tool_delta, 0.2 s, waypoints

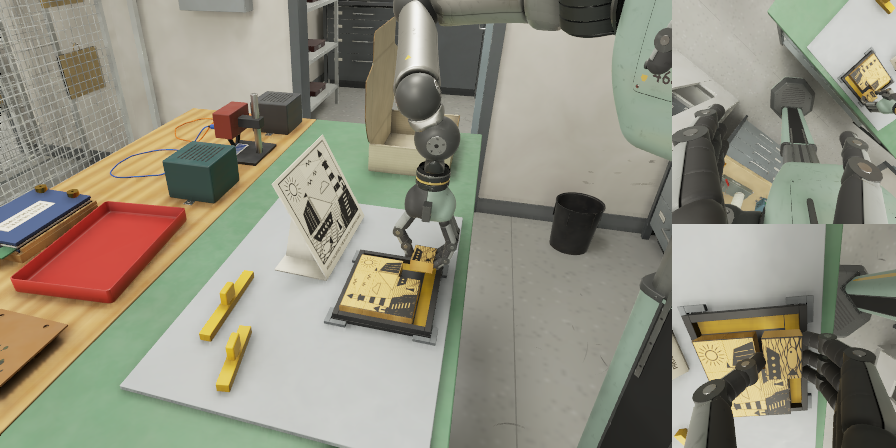R 169 531 773, 0 100 0, 96 0 -29, 39, tips 0 -29 145, 23 28 147, 0 27 146, -23 27 147. L 304 89 351, 0 100 0, -38 0 92, 126, tips 0 76 145, 23 -74 147, 0 -74 147, -23 -74 147. Base. Camera 611, 0 52 86, 100 1 0

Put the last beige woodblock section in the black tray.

R493504505500500496485t500512497i500493499m500493499r500492498 L499500500500500500500 B500500500
